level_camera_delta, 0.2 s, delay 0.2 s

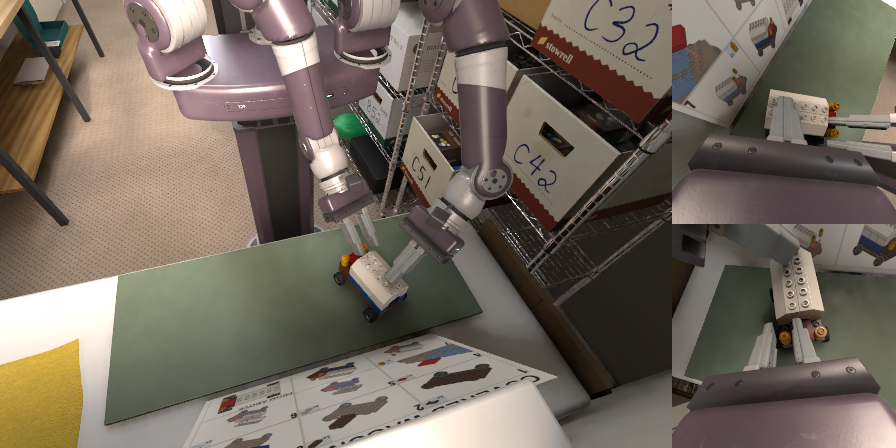R 86 558 388, 44 68 -59, -80 0 -60, 26. L 129 525 301, -57 71 -41, -59 0 80, 0. Base. Camera 645, 4 79 62, 100 -5 0

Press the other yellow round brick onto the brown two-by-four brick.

R469448530 L516449540500500499500 B500500500
